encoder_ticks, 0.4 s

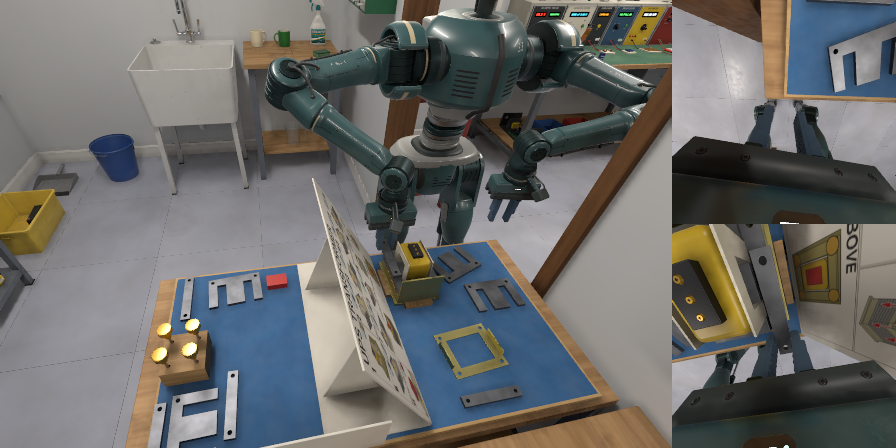R joints 95 69 -123 121 -104 65 55, 350 -307 79, 0 0 -100, -2 -100 0, 20. L joints 86 18 -107 114 -101 75 86, 329 18 104, 0 0 -100, -21 -98 0, 30. Torso joints 492. Base. Camera 928 -586 693, -72 19 -66, 22 98 4
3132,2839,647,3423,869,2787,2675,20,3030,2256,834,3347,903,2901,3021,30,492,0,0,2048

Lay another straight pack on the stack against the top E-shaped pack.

3116,2825,646,3416,856,2773,2688,9,3030,2256,834,3347,903,2901,3021,30,492,0,0,2048
